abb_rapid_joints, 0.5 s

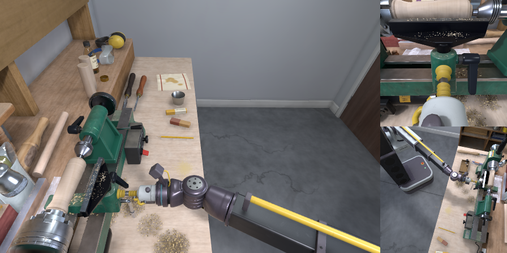R joints 75 87 145 156 92 -29 73, 389 -890 1032, 70 -71 -3, -69 -69 23, 0. Torso joints 582. Camera 506 -562 1538, -57 -49 -66, -68 74 4
MoveAbsJ [74.9,86.8,145.1,155.6,92.0,-29.3,73.3], vmax, fine, tool0;
g_MoveTo 0.0;
Set_torso [582.1];

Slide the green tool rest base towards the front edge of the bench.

MoveAbsJ [75.0,86.8,144.2,154.7,92.1,-29.4,73.2], vmax, fine, tool0;
